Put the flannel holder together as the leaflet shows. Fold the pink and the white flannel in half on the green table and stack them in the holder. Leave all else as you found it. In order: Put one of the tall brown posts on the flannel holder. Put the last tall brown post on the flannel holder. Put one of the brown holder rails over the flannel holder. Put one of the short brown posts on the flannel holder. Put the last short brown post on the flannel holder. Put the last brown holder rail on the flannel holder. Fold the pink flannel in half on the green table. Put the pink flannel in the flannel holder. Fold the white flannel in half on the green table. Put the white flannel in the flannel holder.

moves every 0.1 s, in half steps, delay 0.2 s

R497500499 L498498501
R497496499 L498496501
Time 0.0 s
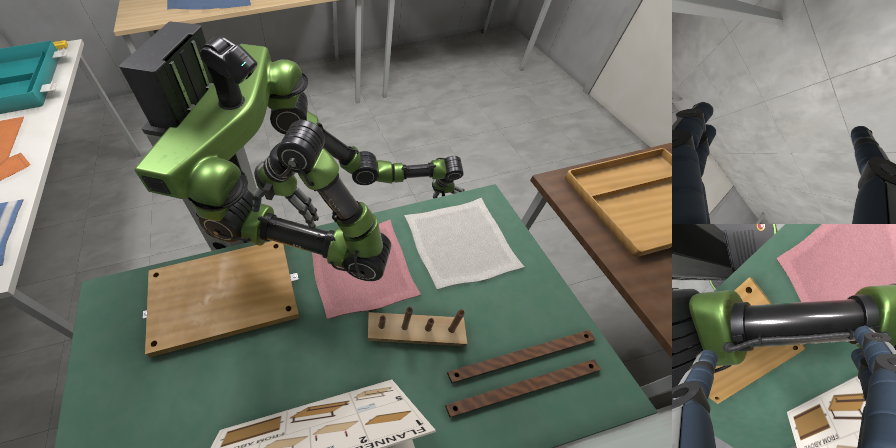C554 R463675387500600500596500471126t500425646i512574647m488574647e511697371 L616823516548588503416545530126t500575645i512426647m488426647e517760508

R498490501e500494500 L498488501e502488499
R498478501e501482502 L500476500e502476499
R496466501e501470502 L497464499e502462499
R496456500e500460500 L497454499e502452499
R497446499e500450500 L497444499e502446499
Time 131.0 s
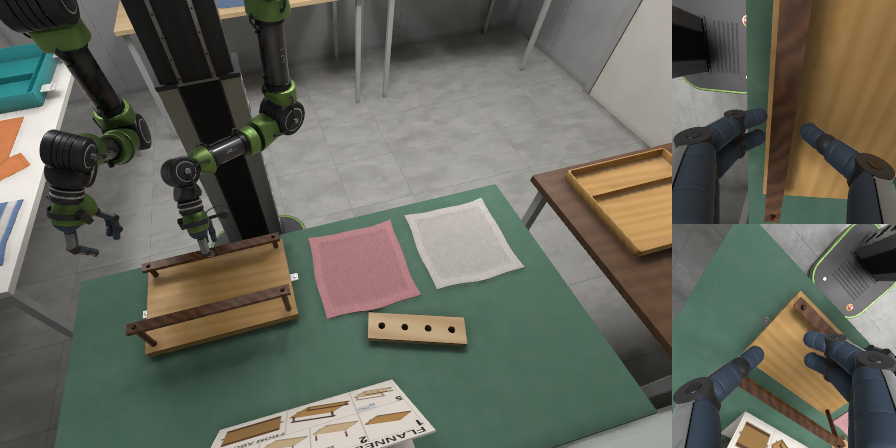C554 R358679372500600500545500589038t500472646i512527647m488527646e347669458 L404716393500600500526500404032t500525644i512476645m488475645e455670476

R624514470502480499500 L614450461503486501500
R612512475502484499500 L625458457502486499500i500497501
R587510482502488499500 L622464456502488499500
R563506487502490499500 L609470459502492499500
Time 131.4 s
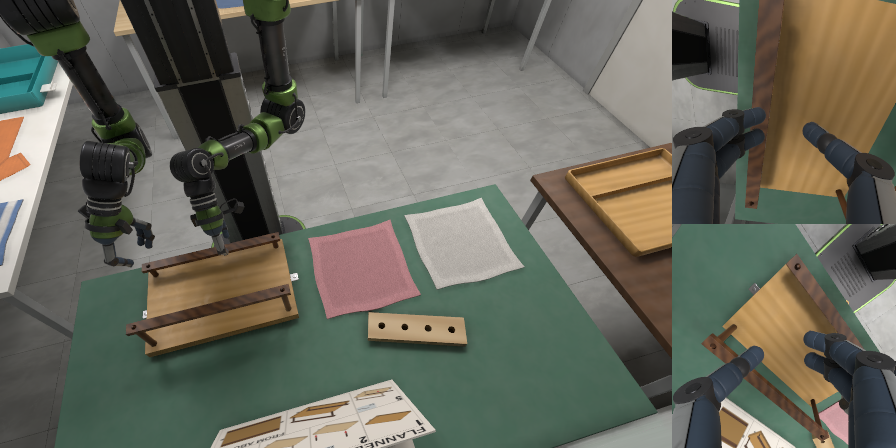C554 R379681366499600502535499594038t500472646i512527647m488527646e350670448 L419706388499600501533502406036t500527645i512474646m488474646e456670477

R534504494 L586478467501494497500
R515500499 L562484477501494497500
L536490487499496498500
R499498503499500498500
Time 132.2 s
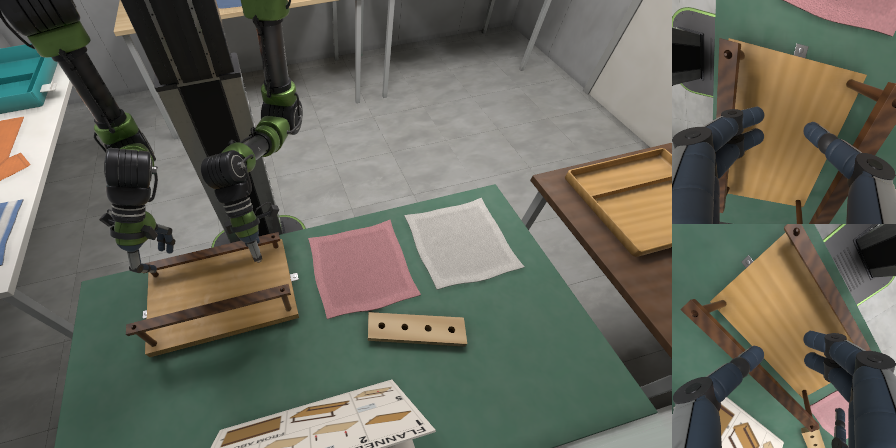C554 R390682363500600503529498596038t500472646i512527647m488527646e354669441 L441700379499600502539503408038t500528646i512473647m488473646e455670474

hold
R499498503
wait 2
B500502500
B502511500
B505524500
B508537500
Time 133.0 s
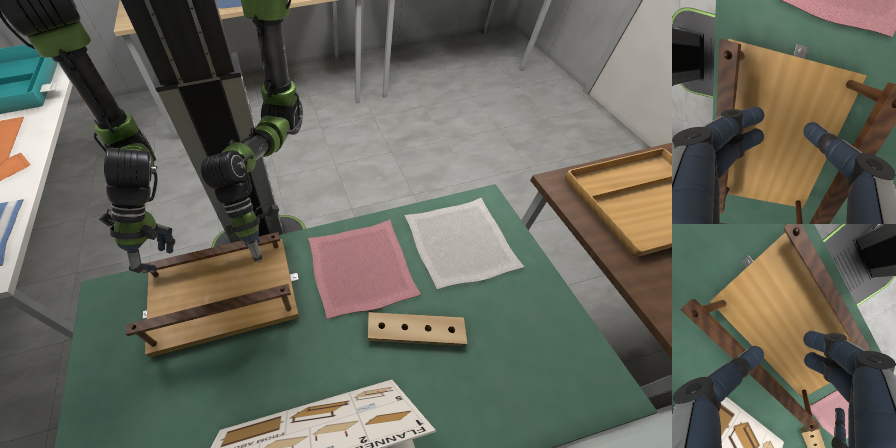C554 R390682363500600503529498596038t500472646i512527647m488527646e355669441 L441701379499600502539503408038t500528646i512473647m488473646e455670474

B510547500
B512554499
B513559499
B513561500
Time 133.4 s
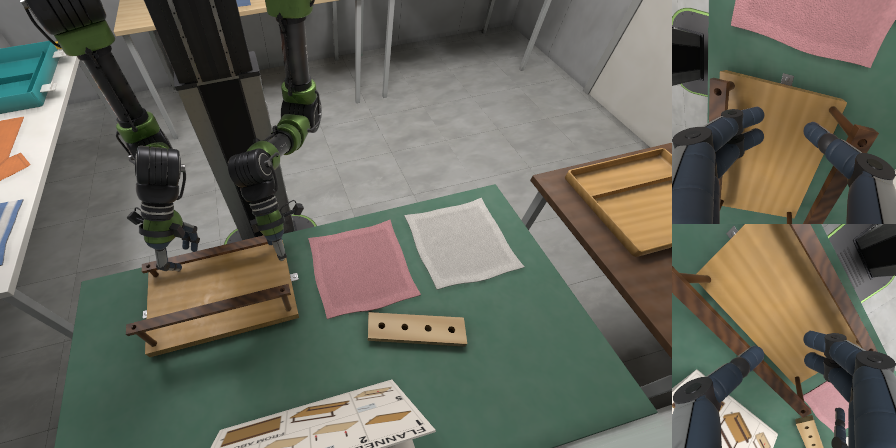C554 R408682364500600503529498596038t500472646i512527647m488527646e370669442 L459701380499600502539503408038t500528646i512473647m488473646e470670475

B512560500
B512555500
B511549500
B509541500
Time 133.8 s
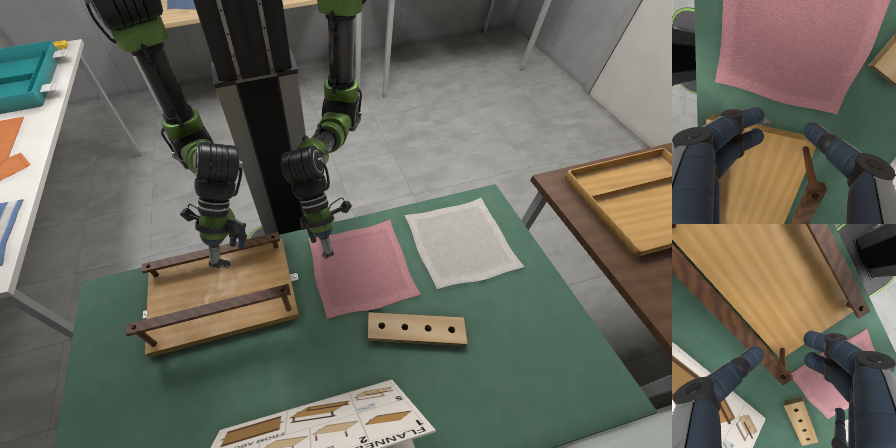C554 R436682365499600503530498595038t500472646i512527647m488527646e397669443 L486701381499600502539503408038t500528646i512473647m488473646e498670476

B506531499
B504519500
hold
hold
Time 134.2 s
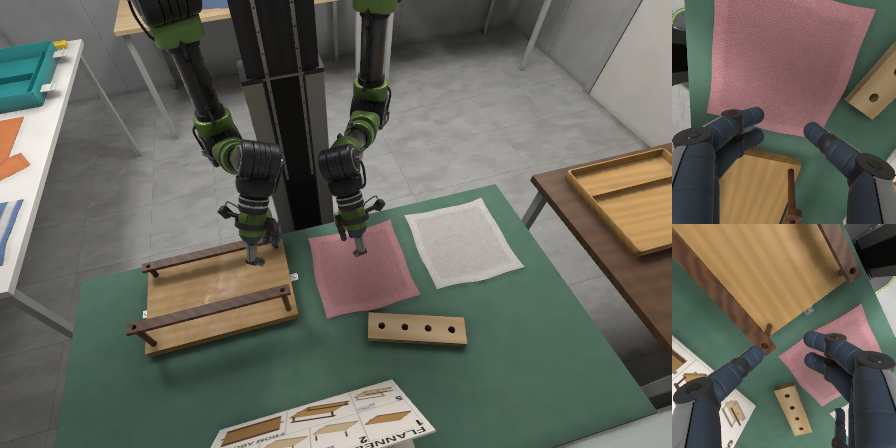C554 R453682366499600503530498595038t500472646i512527647m488527646e416669444 L504701382499600502539503408038t500528646i512473647m488473646e517670477

hold
hold
hold
hold
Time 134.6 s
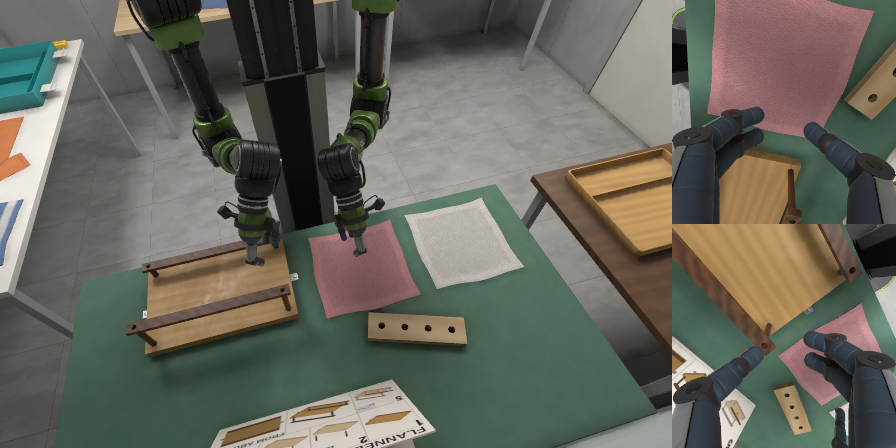C554 R452682366500600503530498595038t500472646i512527647m488527646e417669444 L503700382499600502539502408038t500528646i512473647m488473646e518670476

hold
hold
hold
R498502501 L500500500
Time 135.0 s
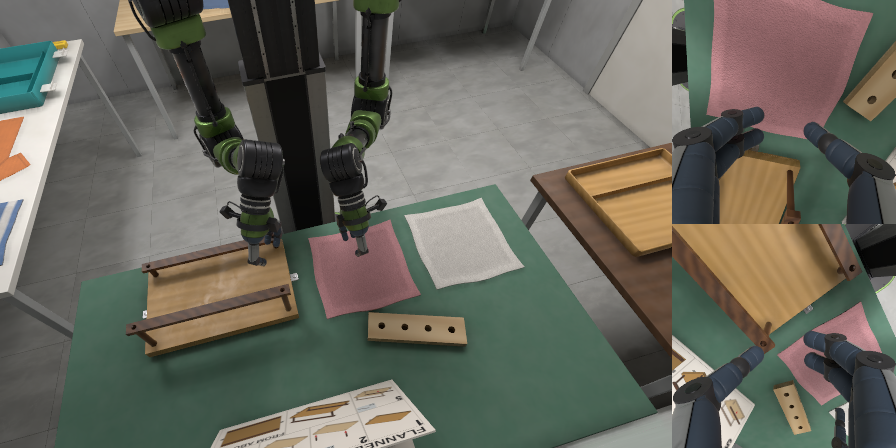C554 R453682366499600503530498595038t500472646i512527647m488527646e418669444 L504701382499600502539503408038t500528646i512473647m488473646e518670477

R514512497500498500500 L518506496500498500500
R532526494500496500500 L538516488500496500500
R555544488500492500500 L566528477502492499500
R573562483502488499500 L588540467502490499500
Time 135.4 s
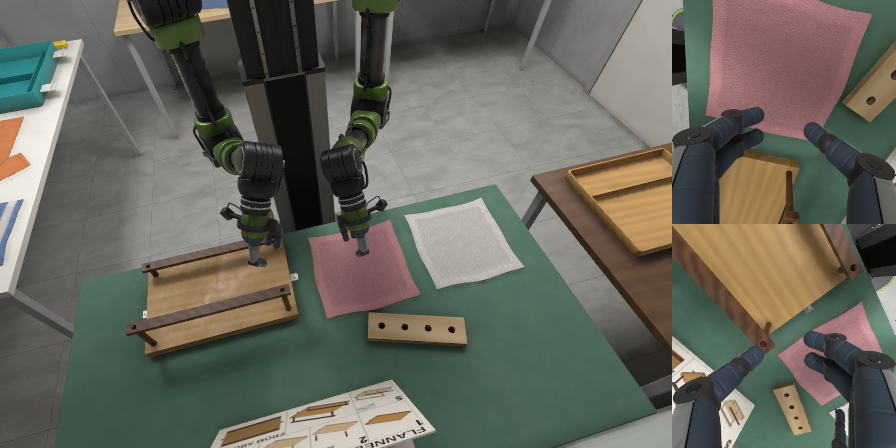C554 R454684366500600503529497596038t500472646i512527647m488527646e418669444 L505701381499600503539503408038t500528646i512473647m488473646e518670477

R588576478502486499500 L607548460502488499500
R598584476502484499500 L616550456502488499500
R602588474502484499500 L615548459502488499500
R602588476501484497500 L604544463502490499500
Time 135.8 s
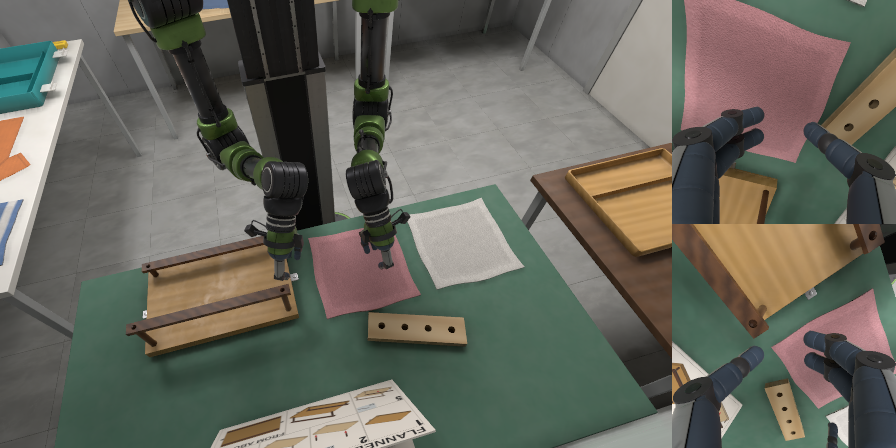C554 R467695362499600504522496597038t500472646i512527647m488527646e421669441 L521708375499600504545504411038t500528646i512473647m488473646e519670474

R594582477501486497500 L581534471499492498500
R585572481499488498500 L559524480499494498500
R565556486499490498500 L533514490499496498500
R546540491499492498500
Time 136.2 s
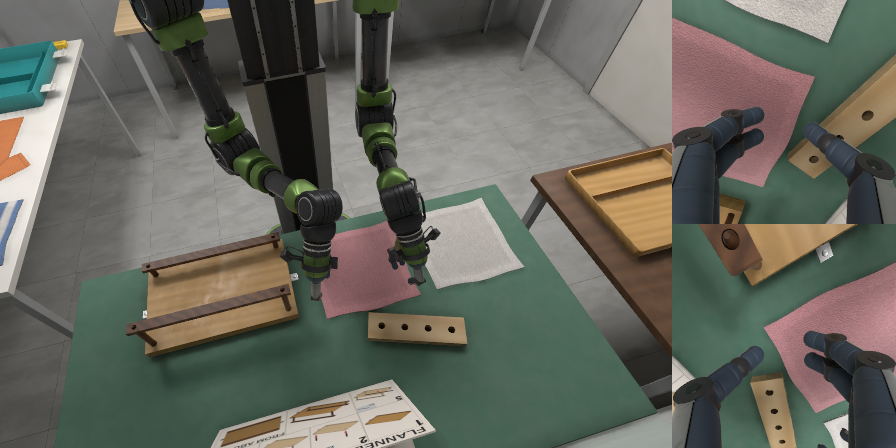C554 R484710357498600505513495599038t500472646i512527647m488527646e428667435 L538716368498600505550505414038t500528646i512473647m488473646e521669467

R526522495
L499498503
hold
hold
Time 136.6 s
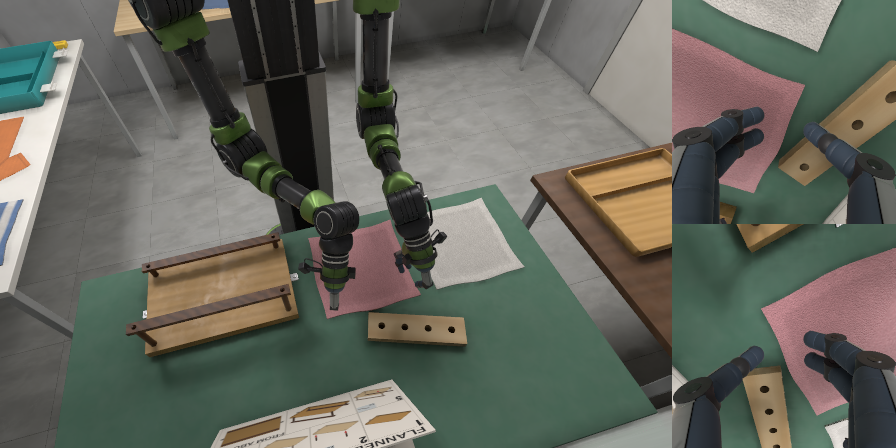C554 R492717355499600505509495599038t500472646i512527647m488527646e433665431 L541717367499600505551505414038t500528646i512473647m488473646e521669465

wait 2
R499522503 L498522501
R499548503 L498546501
R499574503 L498572501
R499584503 L499584503
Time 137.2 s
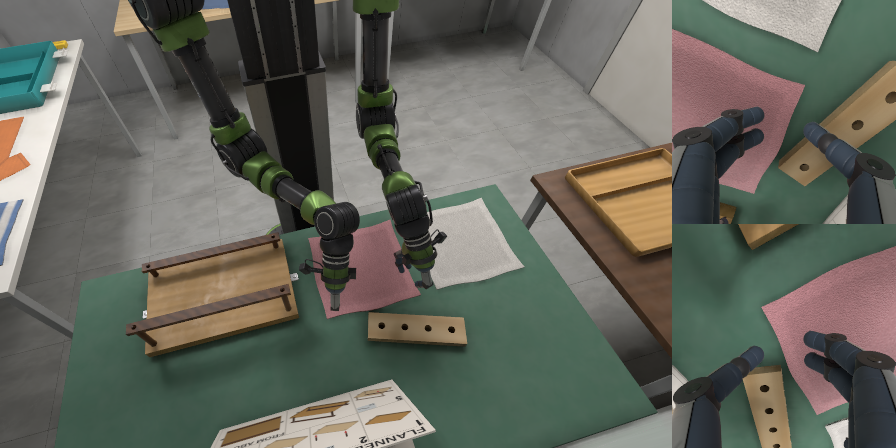C554 R492718355499600505509495599038t500472646i512527647m488527646e434665431 L541718367499600505551505414038t500528646i512473647m488473646e521669465

R499580503 L499580503
R499568503 L501568502
R499552503 L500552500
R498538501 L499538503
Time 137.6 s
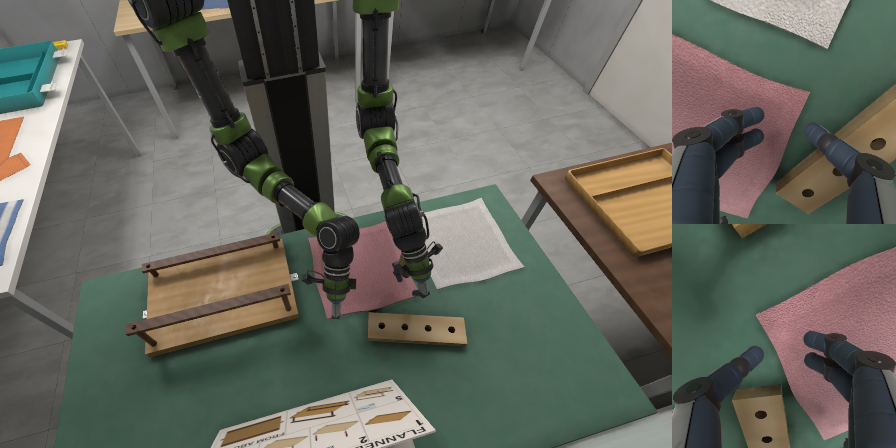C554 R492732355499600505509495599038t500472646i512527647m488527646e434665431 L541732367499600506551505414038t500528646i512473647m488473646e521669465

R498522501 L499522503
hold
hold
hold
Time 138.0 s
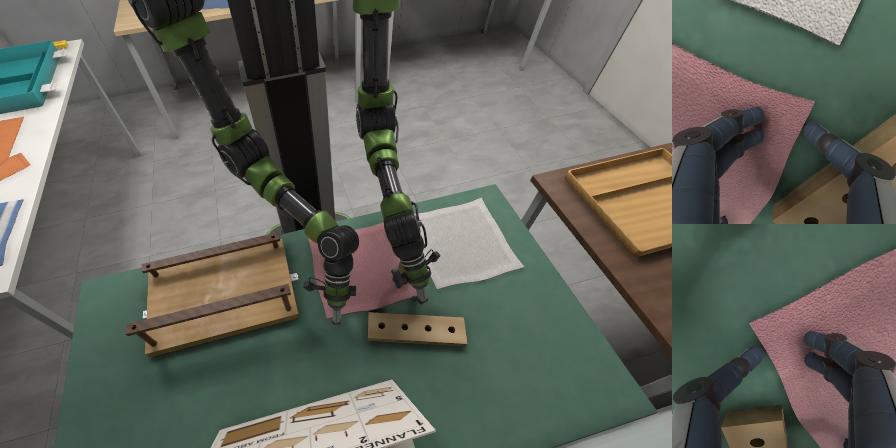C554 R492740355499600505509495599038t500472646i512527647m488527646e435664430 L541740367499600505551505414037t500528645i512473647m488473646e521668464

Rt500505500i500495500m500495500 Lt500495500i500505500m500504500
hold
Rt500505500
Rt500506500i500495500m500495500 Lt500495500i500506500m500505500
Rt500506500i500495500m500495500 Lt500495500
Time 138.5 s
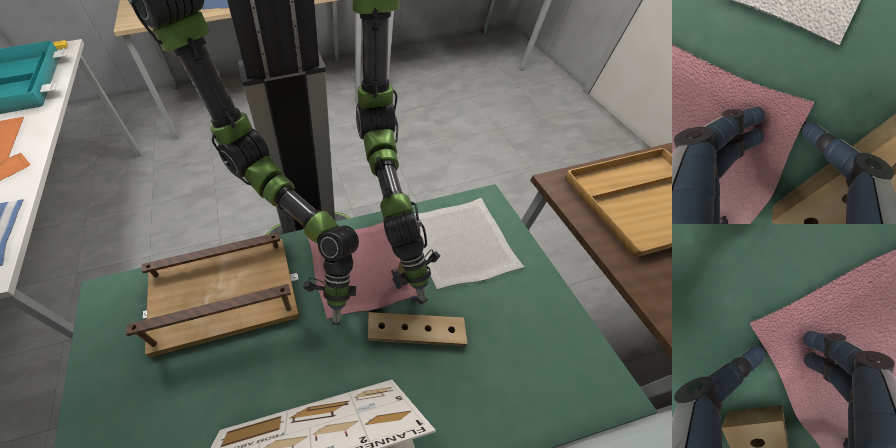C554 R492740355499600505509495599035t500474646i512526647m488526647e435664430 L541740367499600505551505414035t500526646i512474647m488474646e521668464

Rt500506500i500494500m500495500 Lt500495500i500506499m500505500
Rt500506500m500494500 L500502500t500495500i500507499m500505500
Rt500506500i500493500m500494500 Lt500495500i500507499m500506500
Rt500506499i500493499m500493499 Lt500495500
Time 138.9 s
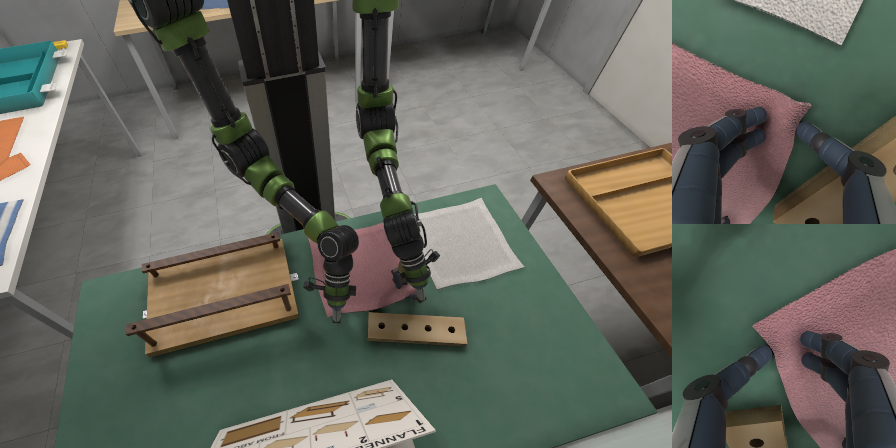C554 R492740356499600505509495599027t500480646i512524647m488524647e435664430 L541740367499600505551505414028t500520646i512476647m488476647e521668464

Rt500506500i500497499m500498499 Lt500495500i500507499m500502499
Rt500506500 Lt500495500
Rt500505500 Lt500495500i500507499
Rt500506499 Lt500495500i500502499m500501500
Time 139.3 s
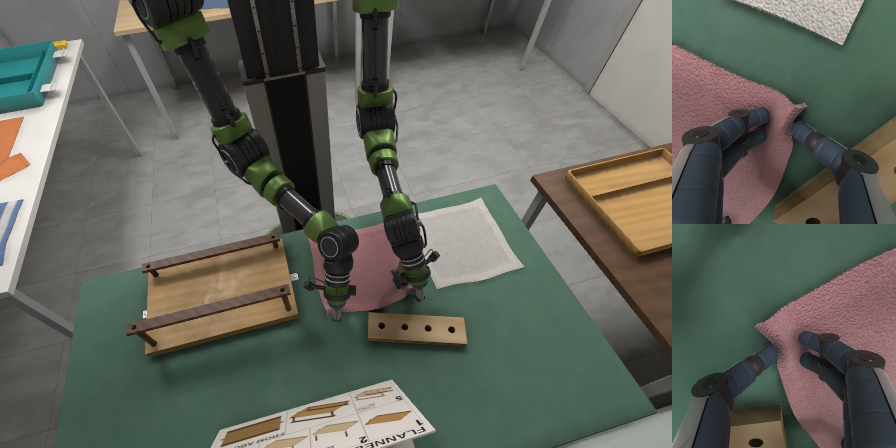C554 R493740356499600506509495599018t500487645i512522648m488522648e435664429 L541739367499600505551505414020t500515646i512479647m488476647e521668464

Rt500506500m500499500 Lt500495500
Ri500498499 Lt500495500
Rt500504500 Lt500495500i500502500m500501500
Rt500503499i500496499m500496499 Lt500495500i500501500
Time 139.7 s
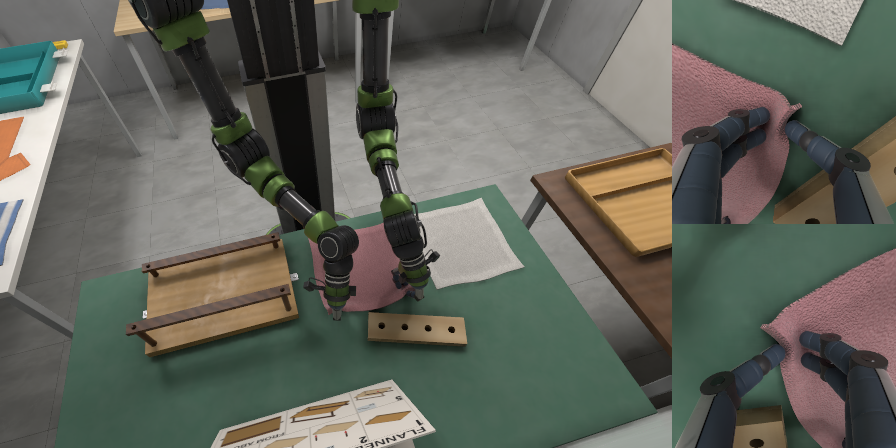C554 R492740355499600505509495599013t500493645i512523647m488524647e435664429 L541740367499600506551505414015t500509646i512478647m488475647e521668464

Rt500508496i500491498m500491498 Lt500498500
Rt500512493i500486496m500486496 Lt500494497i500507498m500507498
Rt500513492i500486495m500485495 Lt500489494i500513496m500512497
Rt500510494i500488496m500487496 Lt500486492i500516495m500515496
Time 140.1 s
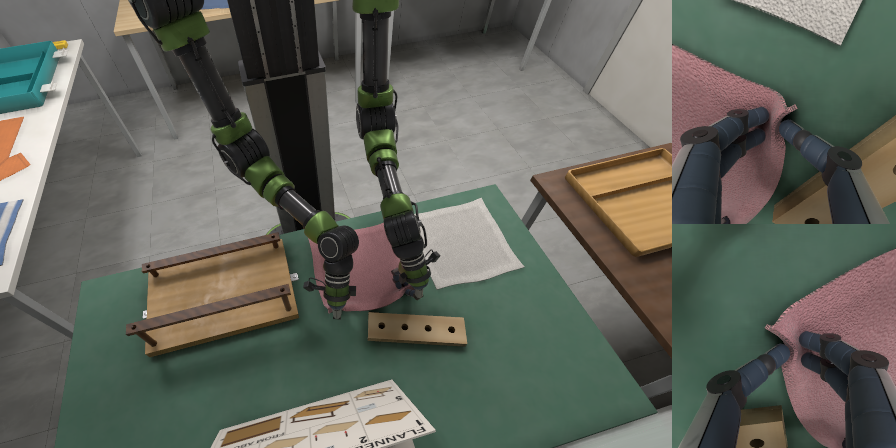C554 R492740355499600505509495599008t500498645i512522647m488524647e435664429 L541740367499600505551505414011t500504646i512477647m488475647e521668464

hold
Ri500489497 Lm500511497
hold
hold
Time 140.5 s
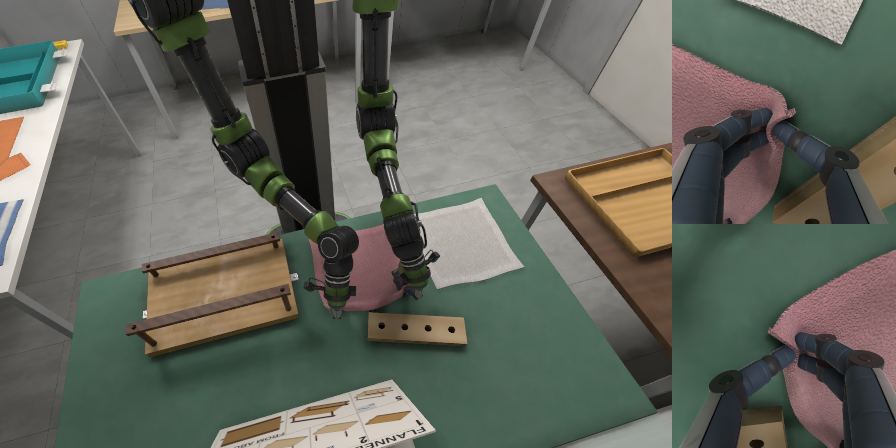C554 R493740355499600505509495599000t500502642i512518646m488519646e435664429 L541740367499600505551505414001t500499643i512481646m488480646e521668464

R496482501 L499484503
R495466504 L498466505
R492450514 L495450515m500510497
R492444524 L493444526
R489448534 L491448533
R489458534 L491458533
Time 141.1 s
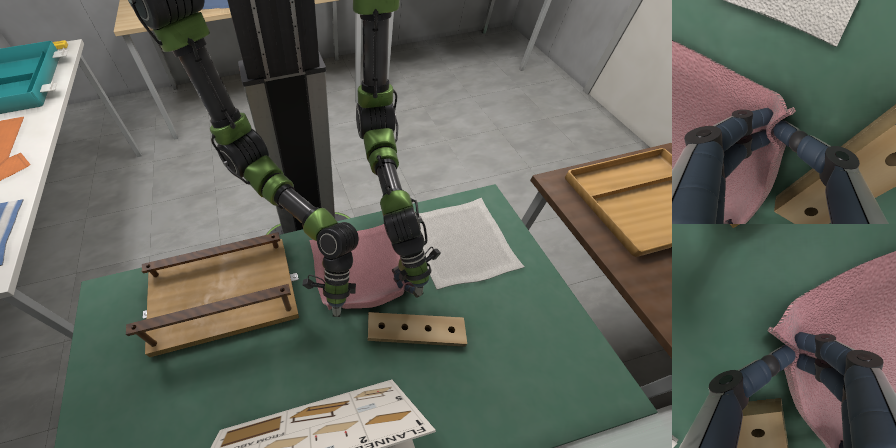C554 R492735356499600505509495599000t500502642i512518646m488518645e434665431 L541735368499600505551505414000t500499643i512482646m488481646e521669466

R492474524 L494474524i500512496
hold
hold
L500498500t500489494
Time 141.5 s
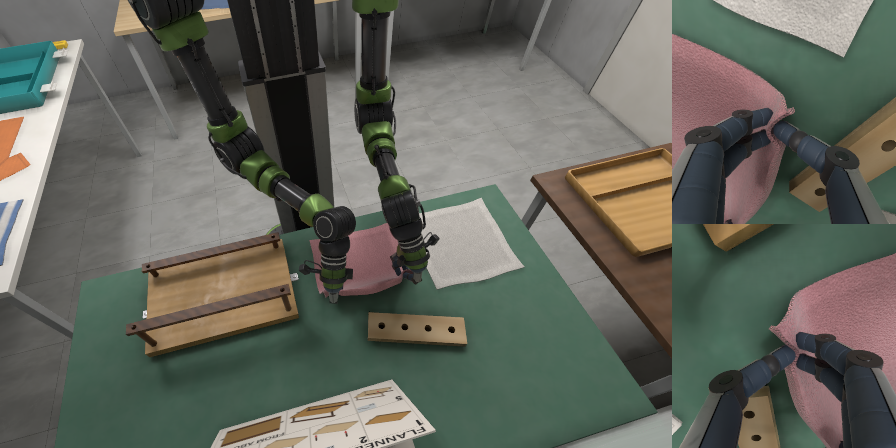C554 R491728361499600505509495599000t500502642i512518646m488517645e430667435 L539728373499600505551505414000t500499643i512482646m488482645e520669471

hold
hold
hold
R493486522 L496486523
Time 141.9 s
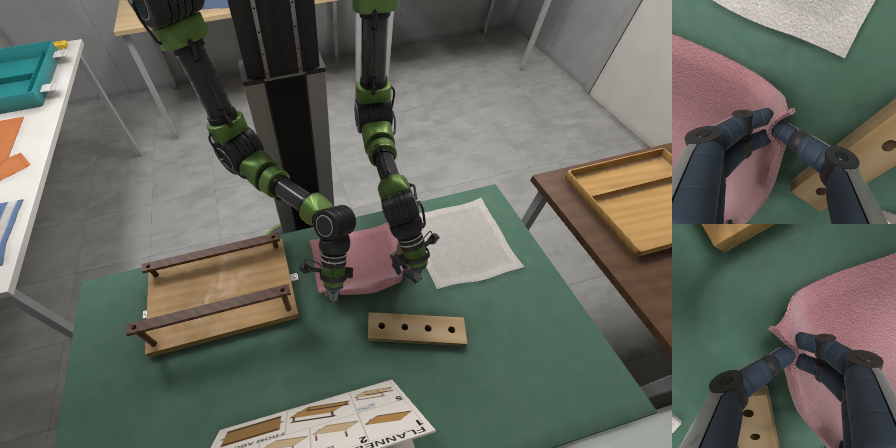C554 R491727361499600505509495599000t500502642i512518646m488517645e430667435 L540727373499600505551505414000t500499643i512482646m488482646e520669471

R488474543503500501500 L489474545503500501500
R482464571504500500500 L483464573
R478464588504500500500 L476464590504500500500
R474474602505500502500 L474474602504500500500
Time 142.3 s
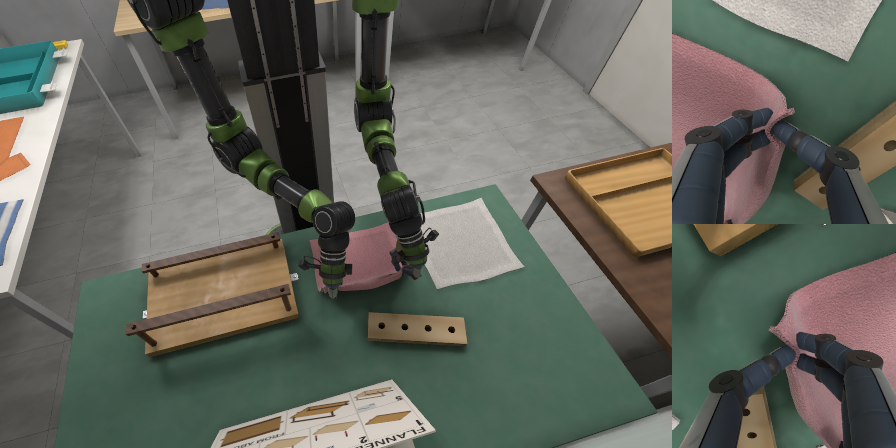C554 R490726364499600505509495599000t500502642i512518646m488517645e429667437 L539726376499600505551505414000t500499643i512482646m488482646e520670474

R473490604505500502500 L474490606507500502500
R473508604507500502500 L475508608
R474522602 L475522604507500502500
R477532592505500502500 L479532591
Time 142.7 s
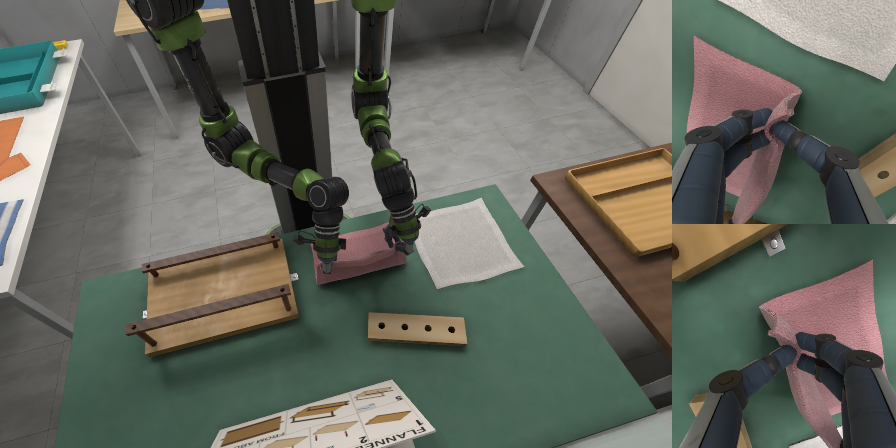C554 R486721381498600508509492599000t500502642i512518646m488517645e420669446 L535721393498600508551508415000t500499643i512482646m488482646e518669489

R480538578504500500500 L481538580504500500500
R484544564504500500500 L484544566504500500500
R486548554504500500500 L487548556
R487550545504500500500 L490548547503500501500
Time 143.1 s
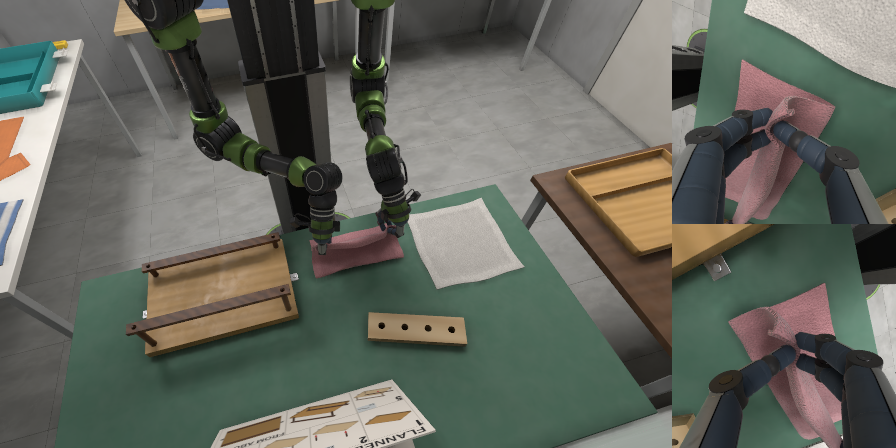C554 R483726397497599511509490599000t500502642i512518646m488517645e411670452 L531726409498599511551511415000t500499643i512482646m488481646e518666504

R490544536 L491544540503500501500
R491530522503500501500 L492530524
L496514512
hold
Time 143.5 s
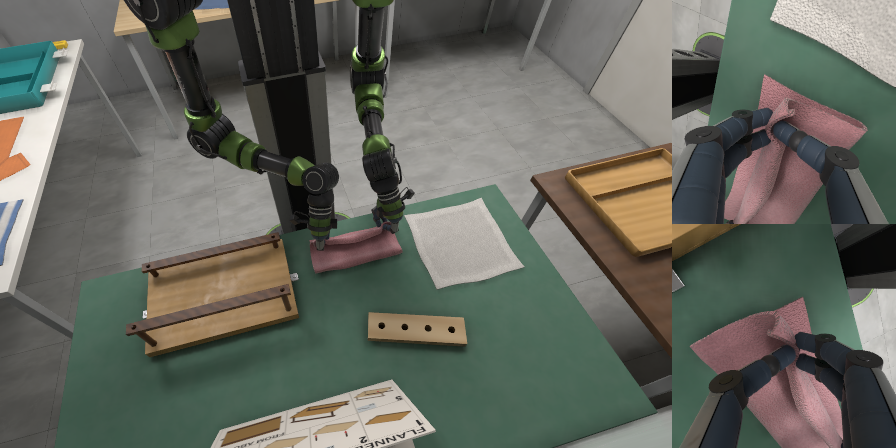C554 R481734406497599513509487599000t500502642i512518646m488517646e407670455 L529734418497599513551513415000t500499643i512482646m488481646e518664511

hold
hold
R499500503t500506496i500491497m500492497 L499500503t500493496i500510497m500508498
R500500504t500492501i500497499m500498499 Lt500506500i500503499m500502499
R498500507t500477503i500505500m500505501 L498500507t500522502i500496500m500496500
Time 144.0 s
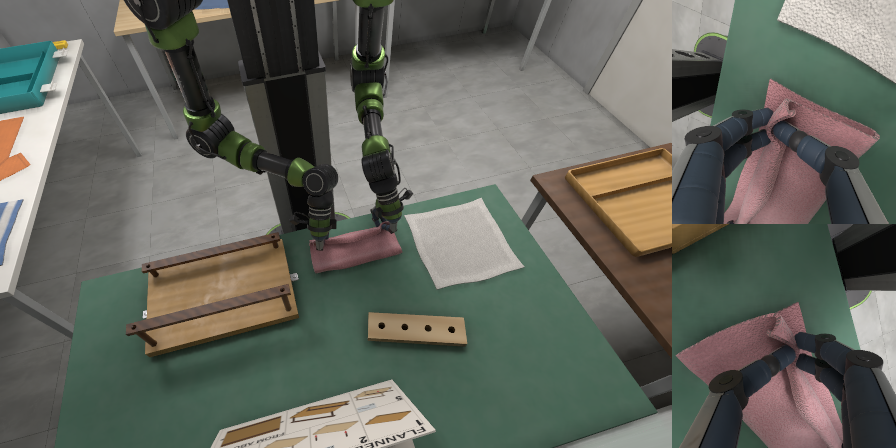C554 R480736407497599514509487599000t500502642i512518646m488517646e407669455 L529736420497599513551513415000t500499643i512482646m488481646e518664512

R497498510t500473503i500508501m500508501 L497498510t500526503i500493501m500493501
R495498521t500477502i500509501 L495498521t500524502i500492501
R491498533t500488501i500505501 L491498533t500512501
R488500543t500496500 L488500543t500504500
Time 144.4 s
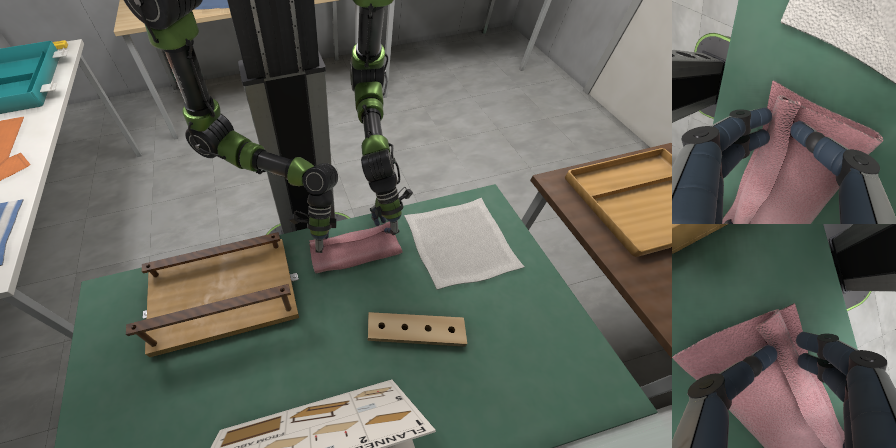C554 R480736408497599514509487599024t500481645i512522646m488522646e406669455 L529736421497599513551513415024t500519645i512479646m488478646e518664513

R487498545 L487498545
R488496547 L488494547
R490488547 L488486547
R489468545 L489466545
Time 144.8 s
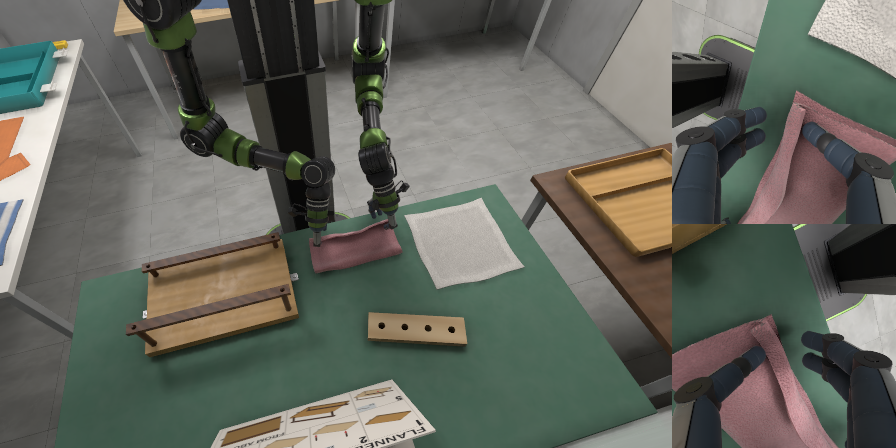C554 R478736415497599513509487599034t500474645i512525647m488525646e402669456 L527736428497599513551513415035t500527646i512475647m488475647e519661519

R491446538 L491446538
R498426505502500499500 L499424503503502501500
R508416465504502500500 L507416461
R520426418 L516428413504504500500
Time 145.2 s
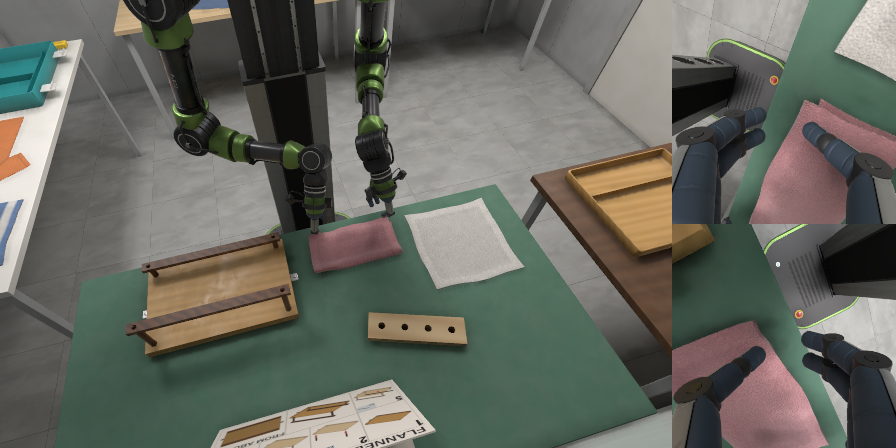C554 R477729422497599513509487599034t500474645i512525647m488525646e398668456 L525729435497599513551513415035t500527646i512475647m488475647e521657527

R529446384504504500500 L521450379
R533470368503504501500 L523470363504504500500
R534486370503504501500 L522484366
R525494392 L516492389503502501500
